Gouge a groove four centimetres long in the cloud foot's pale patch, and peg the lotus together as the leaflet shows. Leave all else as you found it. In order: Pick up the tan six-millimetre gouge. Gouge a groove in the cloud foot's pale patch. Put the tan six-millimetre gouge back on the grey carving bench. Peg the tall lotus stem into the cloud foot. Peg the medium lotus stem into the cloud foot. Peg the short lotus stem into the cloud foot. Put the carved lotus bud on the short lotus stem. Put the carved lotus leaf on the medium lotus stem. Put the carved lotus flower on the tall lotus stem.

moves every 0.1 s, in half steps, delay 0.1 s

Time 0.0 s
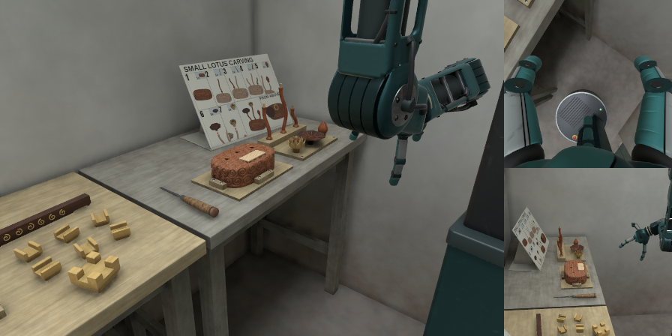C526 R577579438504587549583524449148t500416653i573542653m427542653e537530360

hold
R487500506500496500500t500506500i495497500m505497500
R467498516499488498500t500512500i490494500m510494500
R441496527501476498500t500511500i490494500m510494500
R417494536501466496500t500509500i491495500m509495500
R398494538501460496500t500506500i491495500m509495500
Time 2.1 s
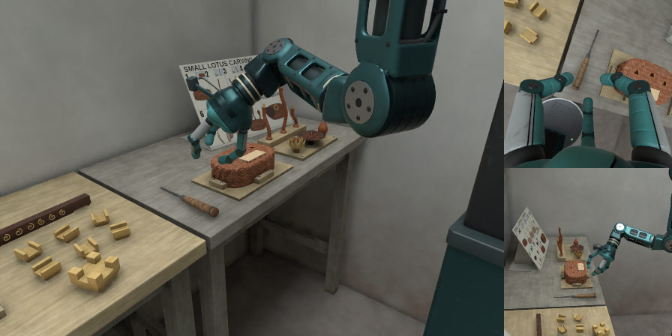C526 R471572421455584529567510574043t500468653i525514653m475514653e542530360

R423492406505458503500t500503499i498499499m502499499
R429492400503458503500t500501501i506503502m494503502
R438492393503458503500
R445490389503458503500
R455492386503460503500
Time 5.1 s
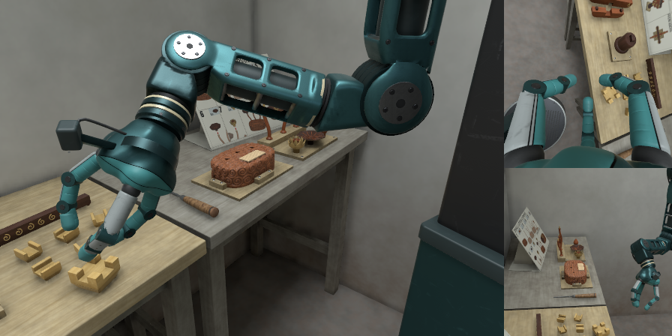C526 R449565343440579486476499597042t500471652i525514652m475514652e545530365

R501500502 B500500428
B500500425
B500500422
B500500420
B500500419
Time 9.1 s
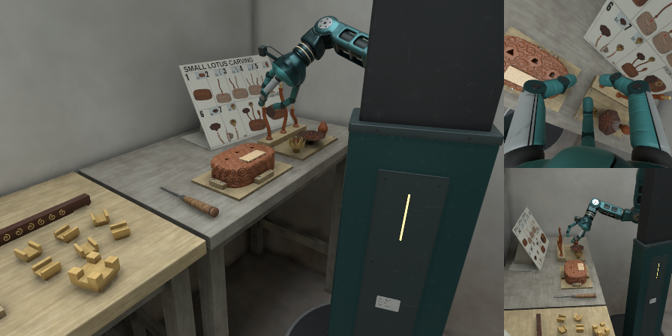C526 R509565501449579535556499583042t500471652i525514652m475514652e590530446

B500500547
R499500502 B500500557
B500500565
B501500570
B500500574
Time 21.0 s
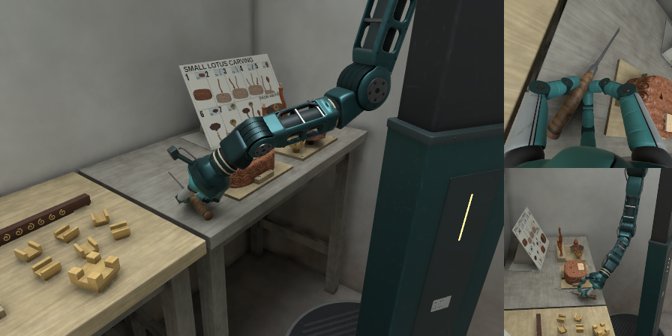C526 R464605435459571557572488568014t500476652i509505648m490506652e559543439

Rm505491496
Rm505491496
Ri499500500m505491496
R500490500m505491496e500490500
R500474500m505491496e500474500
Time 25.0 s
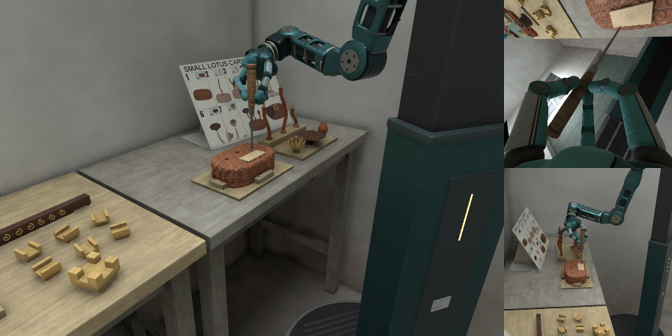C526 R501556472487558419599515495014t500477652i508505647m489506652e564532465

Ri500497499m505492496
Ri500497499m505492496
Ri500497499m505492496
Ri500497499m505492496
Ri500497499m505492496
R499510498504500501500i500497499m505492496
R501522496510500499500i500497500m505492496
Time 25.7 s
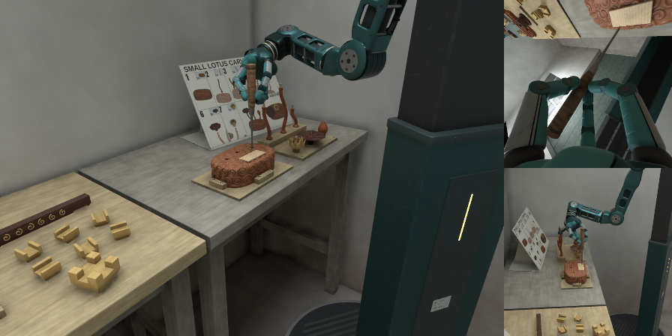C526 R501556472487558420599515496014t500477652i508505647m489506652e564532465

R500524494510500499500i500497500m505492496
R501520496506500500500i500497500m505492496
R499510498510500499500i501497499m505492496
R500504500520500498500i501497499m505492496
R499502498529500498500t500508497i501497499m505492496
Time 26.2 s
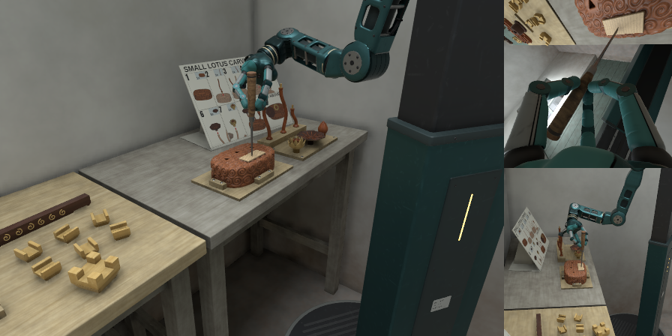C526 R501561472488566426599515497013t500477651i508505647m489506652e566533462

R501502498533500499500t500508497i500500501m507491495
R501502496535500498500m507491495
R501502496535500498500m507491495
R499502498535500498500m507491495
R501502496535500498500m506491495
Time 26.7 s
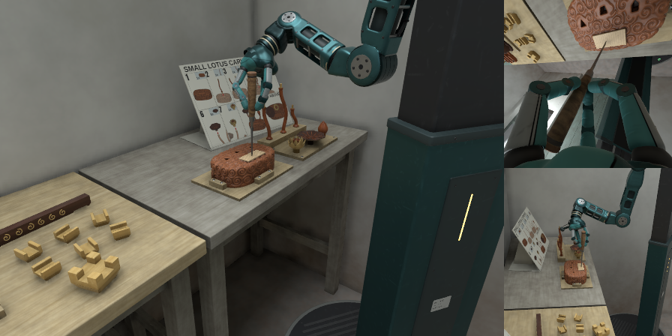C526 R501561472488584447599515501013t500478651i508505648m489506652e568534456

R501502496535500498500m506491495
R501502496535500498500m506491495
R499502496535500498500m506491496
R499504496535500498500m505491496
R501504496535500498500m505491496
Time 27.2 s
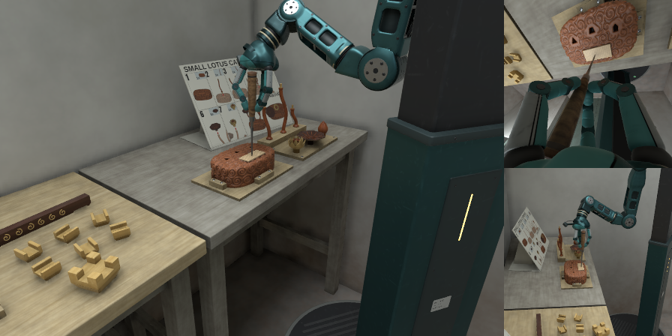C526 R501561472489597480599512506012t500478651i508505648m490506652e574535449

R501504496533500499500m505491496
R501504496529500498500m505491496
R501504496522500498500m505491497
R499502498515500500500m505492497
Rm505492497
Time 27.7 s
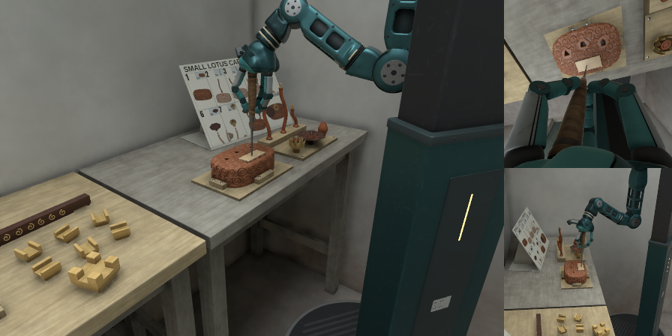C526 R501562471490599506599509509012t500478651i508504648m490506652e579535446

Rt500508497m505491496
Rm505492496
Rm505492496
Rm504492496
Rm504492497
Rm504492497
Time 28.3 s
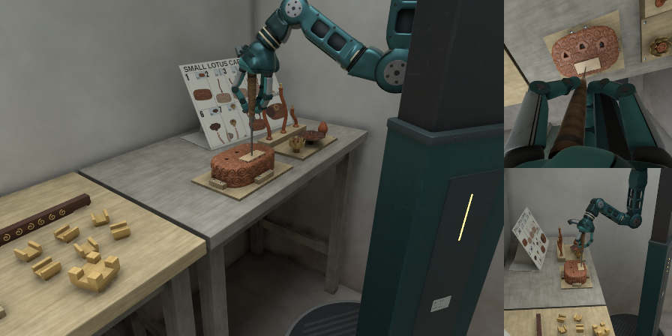C526 R501562471490599507599510509012t500478651i508504648m490506651e579535446

Rm504492497
R501504502496500499500m505491497
R501508502492502500500m505491497
R501512502492502502500m505491497
R500516500496500501500m504492496
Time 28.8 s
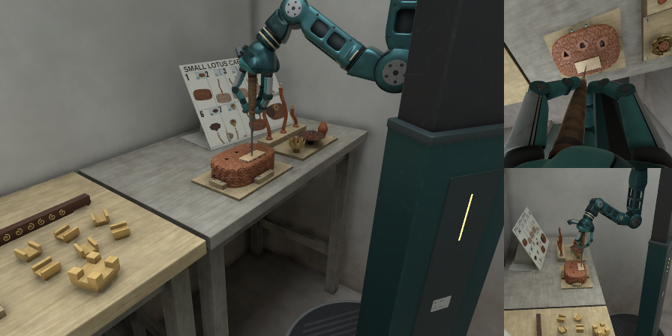C526 R501562472489599503599510508012t500478651i508504648m490506652e579535446

R500512500m504492496
R500510500m504492496
Rm504492497
Rm504492497
Rm504492497
Rm504492497
Rt500507497m504494497
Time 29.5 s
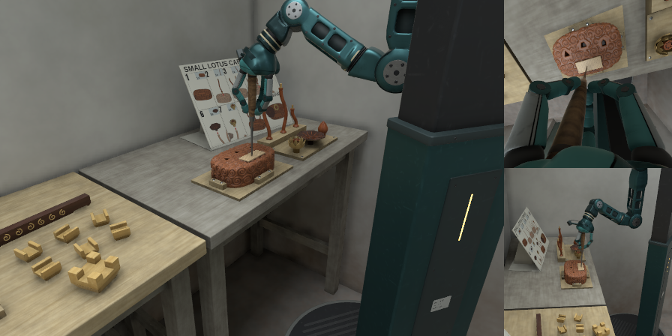C526 R501563472489599503599511508012t500478651i508504648m490506652e579535446

R500512500t500503499m502497499
Rt500499500m499500500
Ri501501500
Rt500498500i502501500m498501500
R499510498498500499500t500498500i503502500m498501500
R499510496496500499500t500497500m498501500
R499510496494500500500t500498500m498501500
R499510496492500500500t500499500i504502501m497502500
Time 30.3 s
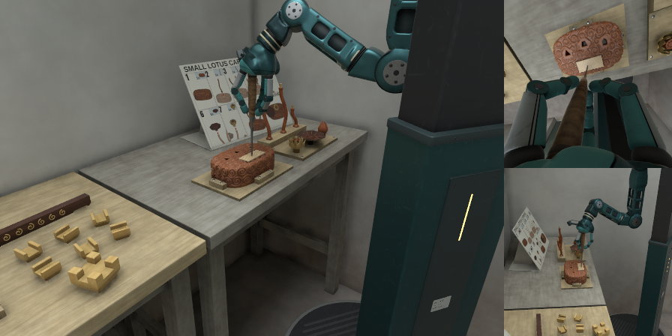C526 R501563471488599500599512508018t500474651i510506648m487507652e579535446

R499510496494500500500t500501500i507504503m492505500
R499510496496500499500t500502501i508505504
R499510496496500499500i507504504
Ri505503502
hold
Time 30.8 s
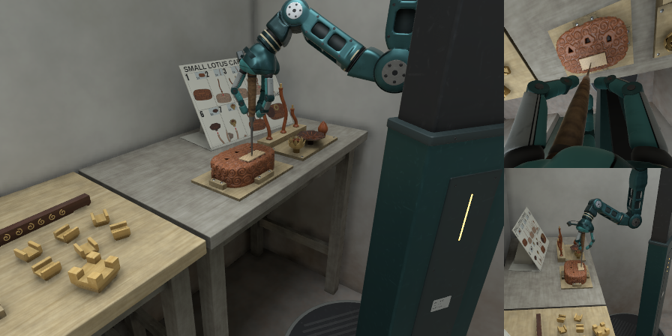C526 R500563470487599496599513507030t500475652i519511652m480512652e578535446

hold
Rt500504500i497498500m502499500
Rt500505500m503498500
Rt500505500
Rt500499499i496498500m503498500
